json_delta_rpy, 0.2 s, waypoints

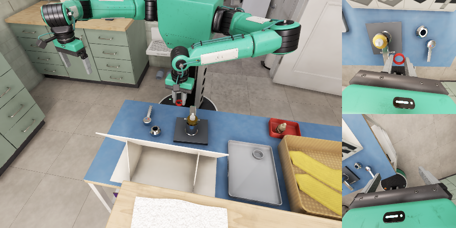R 699 -240 301, 0 0 -100, 0 -100 0, 110. L 578 178 173, 0 1 -100, 11 -99 -1, 32. Camera 1162 432 759, -61 -31 -72, -44 90 -1

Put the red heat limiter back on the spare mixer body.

{"right": {"position": {"x": 0.3, "y": 0.4, "z": -0.2}}, "left": {"position": {"x": 9.2, "y": 49.2, "z": 10.0}, "rotation": {"roll": 0.0, "pitch": 0.1, "yaw": 9.0}, "grip": 0.16}}
